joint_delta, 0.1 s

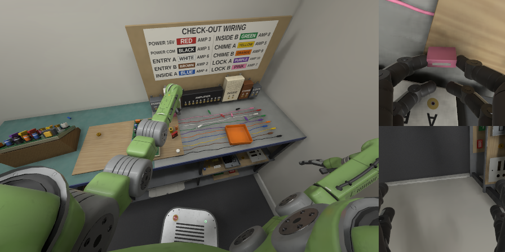R joints 56 -16 91 39 63 -151 -4, 319 -543 126, 0 0 -100, 98 20 0, 126, tips 18 -74 147, 18 74 147, -18 74 147, -18 -74 147. L joints -5 47 20 23 14 -90 -23, 750 187 42, 29 18 -94, -56 83 -1, 30, tips 19 23 146, 18 -23 146, -18 -15 144, -18 13 143. Torso joints 730. Base. Camera 109 5 710, 61 6 -79, 9 -100 0

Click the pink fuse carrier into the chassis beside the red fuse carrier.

R501499501500501499500500m500500500 L500496503502500499501483t500487496i500516495m500508498r500492498 B500500500
